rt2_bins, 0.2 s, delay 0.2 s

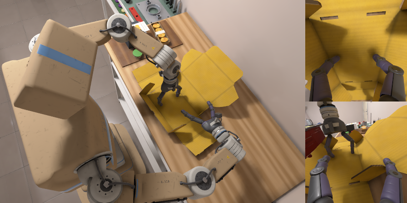R 524 -131 72, 0 96 -27, 98 -6 -19, 126, tips 0 -75 145, 0 79 144. L 451 -14 18, 1 -21 -98, 100 6 -1, 85, tips 0 51 146, 0 -51 146. Base. Camera 103 -357 936, 26 36 -90, 88 -48 6

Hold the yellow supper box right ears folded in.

0 110 123 134 140 129 138 0 128 127 127 128 129 127 128 128 128 128 128 128 82 128 128 128 128 128 128 128 128 128
